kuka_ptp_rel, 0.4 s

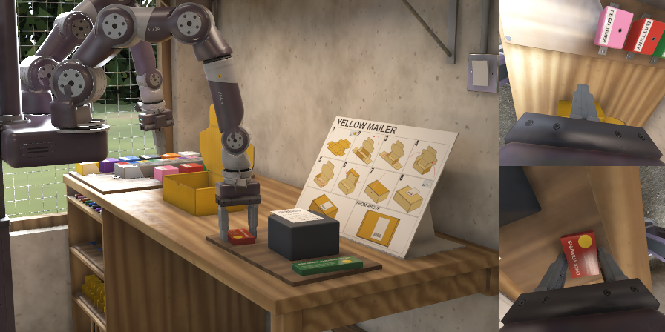R joints 33 39 37 91 0 13 -112, 365 -388 874, 1 -1 -100, -98 20 -1, 58. L joints 7 38 -1 126 0 7 -97, 423 235 982, 15 2 -99, 99 0 15, 0. Torso joints 802. Base. Camera -375 -1799 1316, 47 86 -17, 88 -48 0

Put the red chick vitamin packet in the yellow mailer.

R: PTP_REL {A1 -0.03, A2 0.21, A3 -0.20, A4 -0.23, A5 -0.18, A6 0.53, A7 0.20}
R: GRIP(49.2)
